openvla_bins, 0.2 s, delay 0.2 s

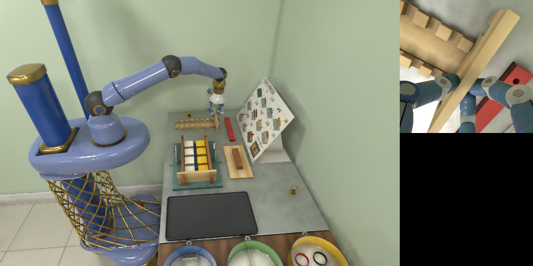R 99 -107 1384, -3 80 60, 100 -1 6, 9, tips 0 -17 147, 7 7 144, -8 7 144. Base. Camera 817, -2 -80 -60

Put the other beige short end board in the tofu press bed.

128 124 125 128 128 128 0 128 128 128 128 128 128 128 128 128 128 128 128
